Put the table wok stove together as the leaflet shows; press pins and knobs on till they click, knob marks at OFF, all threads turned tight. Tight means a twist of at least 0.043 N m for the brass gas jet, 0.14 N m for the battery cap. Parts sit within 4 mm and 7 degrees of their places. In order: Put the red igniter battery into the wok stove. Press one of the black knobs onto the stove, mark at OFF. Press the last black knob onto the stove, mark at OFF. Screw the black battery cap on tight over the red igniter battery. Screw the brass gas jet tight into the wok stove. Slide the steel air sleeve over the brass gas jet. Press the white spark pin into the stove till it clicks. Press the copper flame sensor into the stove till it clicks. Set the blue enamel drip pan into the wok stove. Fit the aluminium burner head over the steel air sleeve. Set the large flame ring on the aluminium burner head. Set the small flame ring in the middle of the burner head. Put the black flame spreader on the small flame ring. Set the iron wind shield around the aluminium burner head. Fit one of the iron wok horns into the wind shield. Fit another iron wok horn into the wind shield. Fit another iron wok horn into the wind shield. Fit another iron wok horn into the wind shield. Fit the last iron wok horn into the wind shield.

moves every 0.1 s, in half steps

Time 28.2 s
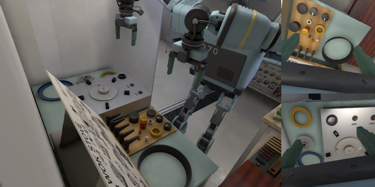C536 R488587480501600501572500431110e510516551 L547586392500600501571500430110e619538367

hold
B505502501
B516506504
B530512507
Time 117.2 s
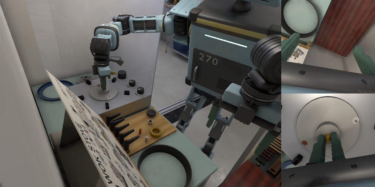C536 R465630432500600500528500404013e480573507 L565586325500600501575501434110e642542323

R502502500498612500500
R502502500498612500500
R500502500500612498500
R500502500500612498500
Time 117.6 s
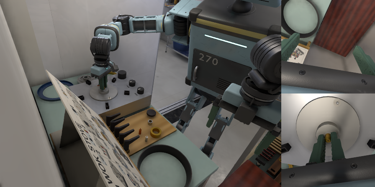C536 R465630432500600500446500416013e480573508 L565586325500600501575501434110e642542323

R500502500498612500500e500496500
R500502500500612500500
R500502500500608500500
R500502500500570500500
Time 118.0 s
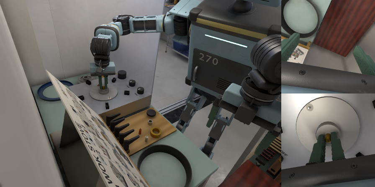C536 R465630432500600500402500480013e480573508 L565586325500600501575501434110e642542323

R500502500500526500500
hold
hold
R500502500500476500510
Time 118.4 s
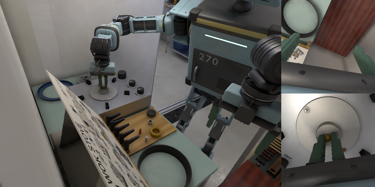C536 R465631432500600500401500483013e480573507 L565586325500600501575501434110e642542323

R500502500500448500508
R500500500500420500500
R500498500500398500500
R500500500500390500500e500492502
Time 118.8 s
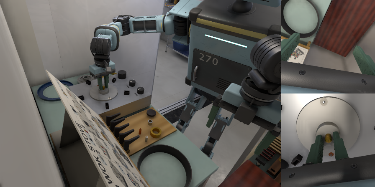C536 R465631432500600500432500427021e480574508 L565586325500600501575501434110e642542323

R500500500500390500500
R500498500500388500500
R500500500500388500500
R500500498500388500500
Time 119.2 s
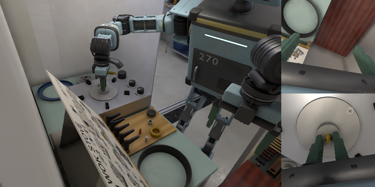C536 R465631432501600500510500400021e480573508 L565586325500600501575501434110e642542323

R500500500500388500500
R500500500500388500500e498492500
R500500500500388500500
R500500500500388500500
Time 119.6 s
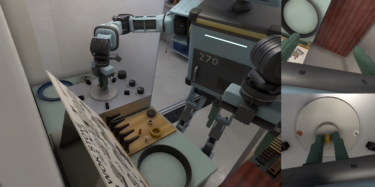C536 R465631432501600500581499442021e480572507 L565586325500600501575501434110e642542323

R500500500500390500500
R500500500500390500500
R500500500500388500500e498494498
R500500500500388500500
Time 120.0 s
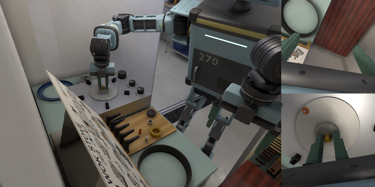C536 R465631432501600500598499522021e480571507 L565586325500600501575501434110e642542323

R500500500500388502500
R500500500500388502500
R500500502502396500500
R500500502502436500500
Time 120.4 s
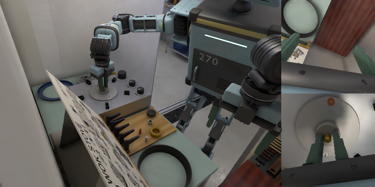C536 R465631432500600501554499584021e480571507 L565586325500600501575501434110e642542323

R500500500500478500500
hold
hold
R500502500500520500479e500494500
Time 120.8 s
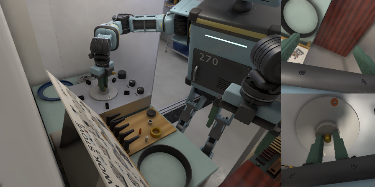C536 R465631432500600501552499585021e480571507 L565586325500600501575501434110e642542323

R500502500500542500500
R498500500500560500500
R500500500500576500500
R500500500500594500500
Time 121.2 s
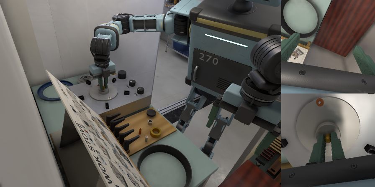C536 R465631432500600501587499549013e480571507 L565586325500600501575501434110e642542323

R500500500500606500500
R502500500500612500500e500498502
R502500500500612500500
R502500500500610500500
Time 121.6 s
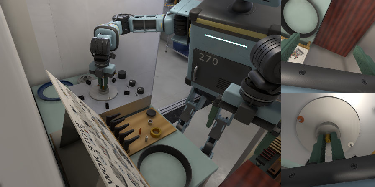C536 R465631432501600501595500468013e480572507 L565586325500600501575501434110e642542323

R502500500500608500500
R502500500498592500500
R502500500498572500500e500496502
R502500500500558500500
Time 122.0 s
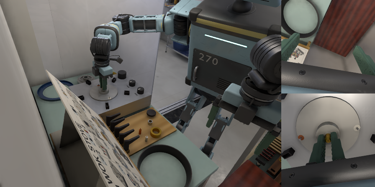C536 R465631432500600500557500418013e480572508 L565586325500600501575501434110e642542323

R502500500500552498500
R502500500500550498500
R502500500500550500500
R502500500500550500500
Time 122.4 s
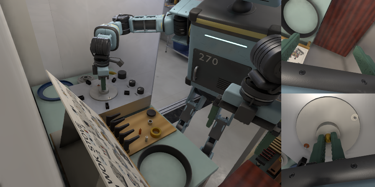C536 R465631432500600500521500402013e480572508 L565586325500600501575501434110e642542323

R502500500500550500500
R502500500500550500500
R502500500498550500500
R502500500498550500500
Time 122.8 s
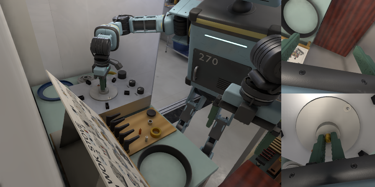C536 R465631432500600500483500401013e480573508 L565586325500600501575501434110e642542323

R500500500500550498500e500496500
R500500500500538498500
R500500500500526500500
R500500500500494500500 L500500500
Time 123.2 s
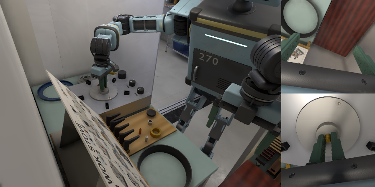C536 R465631432500600500460500409013e480573508 L565586325500600501575501434110e642542323

hold
hold
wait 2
R500500500500500500521
hold
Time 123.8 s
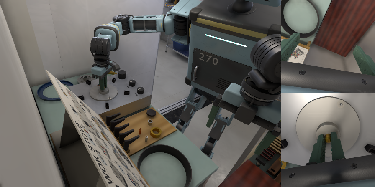C536 R465631432501600500466500406015e480573508 L565586325500600501575501434110e642541323

hold
hold
R500498500
R500486500
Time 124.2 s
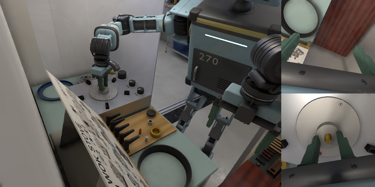C536 R465631432501600500466500406034e480573508 L565586325500600501575501434110e642541323

R507476497
R532476484
R561484467500498500500
R589500450500496500500
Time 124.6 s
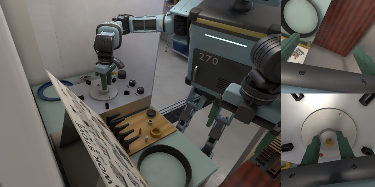C536 R472626428500600500466500406034e480573505 L565586325500600501575501434110e642541323

R605514440500494500500
R611520439500494500500e494524432
R611522441500494498500e498524422
R611522439500494498500e504528415
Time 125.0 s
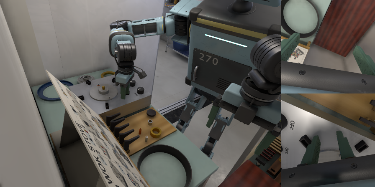C536 R496630415500600500470500405034e479578491 L565586325500600501575501434110e642541323

R611522439500492500500e509532406
R609526439500492500500e518536404
R602536446e525538411
R570550462500498500500
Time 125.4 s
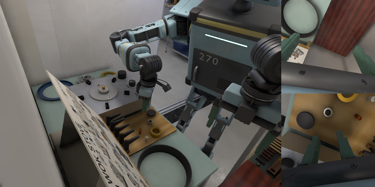C536 R519636403500600500475501403034e482586470 L565586325500600501575501434110e642541323

R538560481
R516552493
R502538498
R500520500
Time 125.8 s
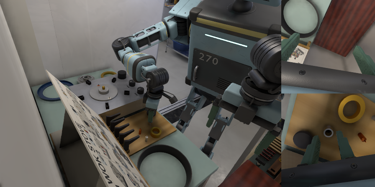C536 R525646400500600501475501403034e486592467 L565586325500600501575501434110e642541323

hold
hold
hold
R498510500500498500500
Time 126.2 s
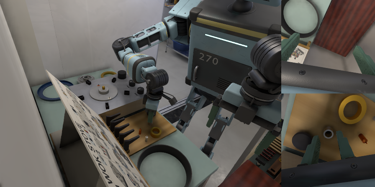C536 R525648400500600500475500403034e486592467 L565586325500600501575501434110e642541323

R498520500
R500526500
R500526500
R500524500
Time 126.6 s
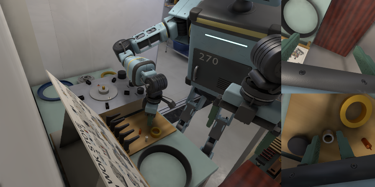C536 R524653400500600500476501403034e487594467 L565586325500600501575501434110e642541323

R500518500
R500510500
hold
hold
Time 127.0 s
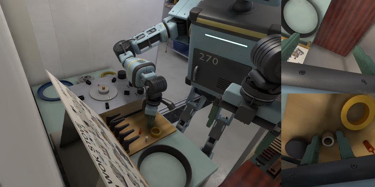C536 R524655400500600500476500403034e487595467 L565586325500600501575501434110e642541323

R500500500500500500466
hold
hold
hold
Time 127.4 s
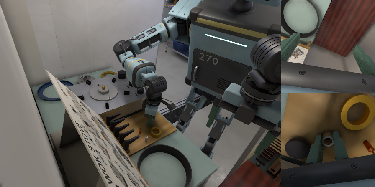C536 R524655400500600500476500403021e487595467 L565586325500600501575501434110e642541323

R500496500
R500472500
R496444501e486470499
R475424514e477456516
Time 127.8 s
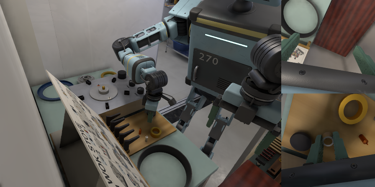C536 R523647400500600500476500403021e486592467 L565586325500600501575501434110e642541323

R448418529500500498500e470450541
R423432543
R405450551
R398460556
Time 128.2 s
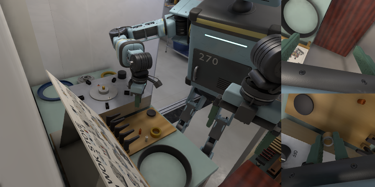C536 R505633410501600500476500403021e480582480 L565586325500600501575501434110e642542323

R396466556
R396468556
R396468556e499462569
R396468558
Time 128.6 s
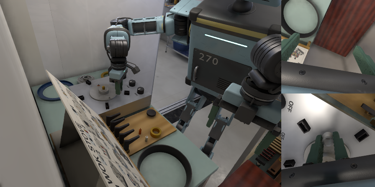C536 R482626422501600500476500403021e479575498 L565586325500600501575501434110e642541323

R398470554
R412478547
R432488538
R463508522
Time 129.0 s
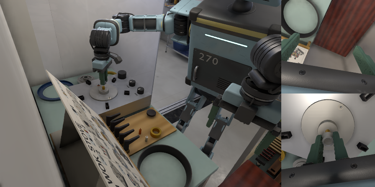C536 R465622432502600500476500403021e480570507 L565586325500600501575501434110e642541323

R489526506
R498522500502500502500
hold
hold
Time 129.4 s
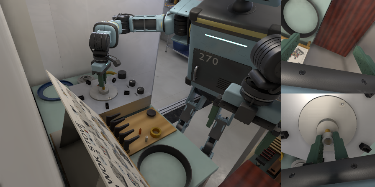C536 R464626432501600501476501403021e480571507 L565586325500600501575501434110e642541323

hold
R502500500
R504504501500502500500
R502508500
R500510500
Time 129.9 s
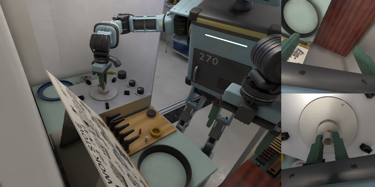C536 R465627432501600501475501403021e480572507 L565586325500600501575501434110e642541323

R500510500
R502512500
R502512500
R500512500
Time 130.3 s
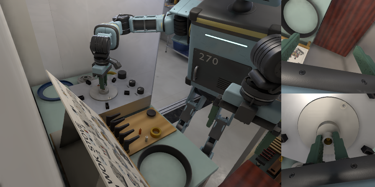C536 R465629432501600501475501403021e480572507 L565586325500600501575501434110e642541323

R500512500
R500512500
R500510500
R500508500
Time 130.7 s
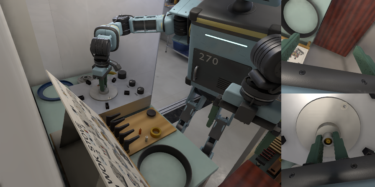C536 R465631432501600501475501403021e480573507 L565586325500600501575501434110e642541323

hold
R500506500500500500500
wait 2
R500500500
hold
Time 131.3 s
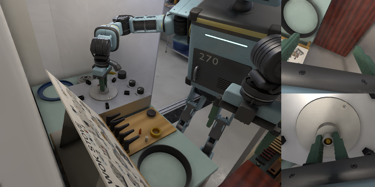C536 R465631432501600500475501403021e480573507 L565586325500600501575501434110e642542323

hold
hold
R500500500500500500510
hold
hold
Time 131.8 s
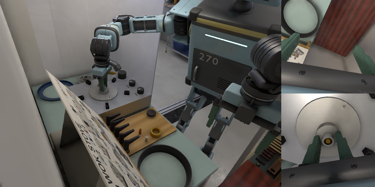C536 R465631432500600500475500403030e480573507 L565586325500600501575501434110e642541323

hold
R500496500
R500486500
R505474495
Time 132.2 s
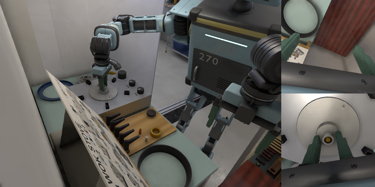C536 R465629432500600500475501403031e480573507 L565586325500600501575501434110e642541323

R518462479
R539464456500498500500
R564488433
R577512417500496500500
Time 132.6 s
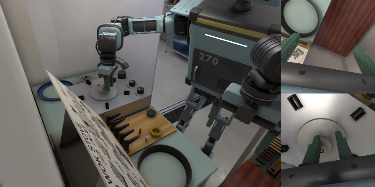C536 R476624421500600500477500403031e479574500 L565586325500600501575501434110e642541323

R582524412e496524414
R582526412500496500500e501522409
R582524412500494500500
R581526414
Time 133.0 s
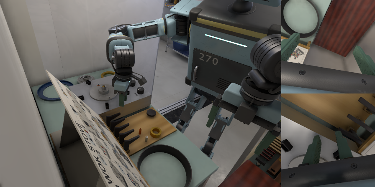C536 R494630401500600501480501402031e479579479 L565586325500600501575501434110e642541323

R581526414498496500500
R582526412498496500500
R580526411498496500500e536516403
R576526419500496500500e539512410
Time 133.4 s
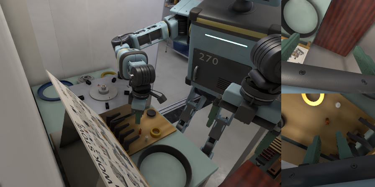C536 R511636382500600500483500401031e486585458 L565586325500600501575501434110e642541323

R564524433e538512426
R545526454
R521528477498498500500
R505530495
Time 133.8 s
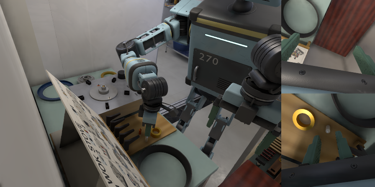C536 R520642374501600501484501401031e493588446 L565586325500600501575501434110e642541323

R498518500
hold
hold
hold
R500508502500500500492
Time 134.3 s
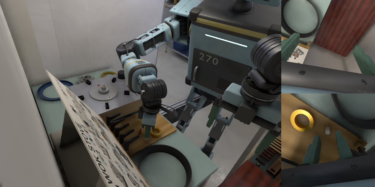C536 R519643374501600500484500401031e493589446 L565586325500600501575501434110e642541323

R499520504
R500536502
R500544500
R500540500
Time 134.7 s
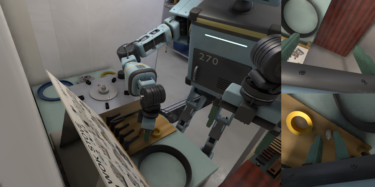C536 R519650374501600500484501401023e494592447 L565586325500600501575501434110e642541323

R500532500
R500518502
R500506500
hold
